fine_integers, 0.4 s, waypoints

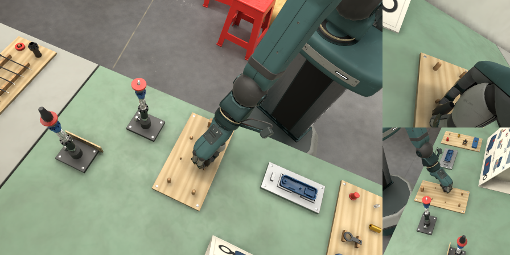R 591 27 24, 1 9 -100, 99 -10 0, 7, tips 15 31 125, 15 63 126, 6 43 74. Camera 831 161 718, -35 -30 -89, -75 66 7
59098,2705,2366,-22877,-20662,-1020,659,1546,3136,12507,1537,6287,12601,647,4302,7436

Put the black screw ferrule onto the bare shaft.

59096,2710,2447,-22872,-20692,-1001,0,1644,4225,12156,1706,5218,12224,647,4302,7136
